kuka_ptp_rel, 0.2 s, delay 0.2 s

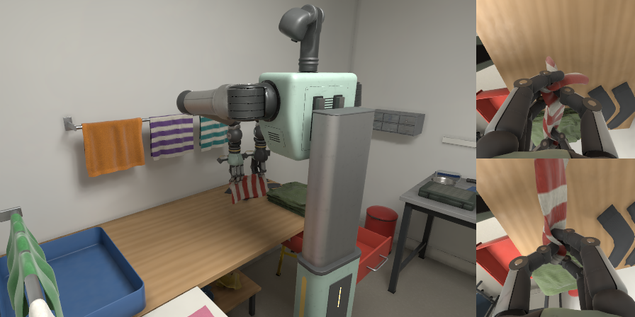R joints 84 30 -105 103 -73 -10 169, 475 -123 1013, 1 1 -100, 99 -10 1, 0, tips 0 -3 140, 23 2 144, 0 13 147, -23 -4 141. L joints 87 12 -109 91 -70 -3 -17, 487 22 1010, -1 0 -100, 99 -10 -1, 0, tips 0 3 141, 23 4 141, 0 -14 148, -23 -4 144. Torso joints 935. Base. Camera -672 730 1550, 81 -51 -30, -53 -85 1

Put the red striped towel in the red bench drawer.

R: PTP_REL {A1 -0.66, A2 0.42, A3 0.87, A4 0.46, A5 -0.47, A6 -0.61, A7 1.17}
L: PTP_REL {A1 0.08, A2 -0.09, A3 -0.03, A4 -0.23, A5 0.04, A6 0.27, A7 -0.82}
